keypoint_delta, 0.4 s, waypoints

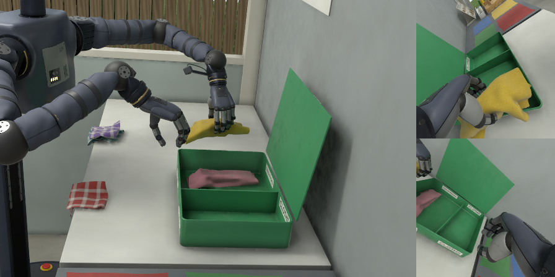R -56 540 1233, 17 98 1, 98 -17 8, 26, tips 15 26 124, 21 67 125, 4 67 125, -12 67 122, -28 69 109. L 73 637 1605, -3 100 9, -31 -9 95, 50, tips 16 -11 124, 21 -76 125, 4 -75 126, -13 -72 121, -28 -70 109. Base. Camera 832, 3 39 92, 100 -8 0

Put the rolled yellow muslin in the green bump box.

R500500500504499500495501499t500500500i500500500m500499500r500500500l500500500 L519505439512501488493498514t500476496i500514498m500507498r500503499l500500500 B500500500
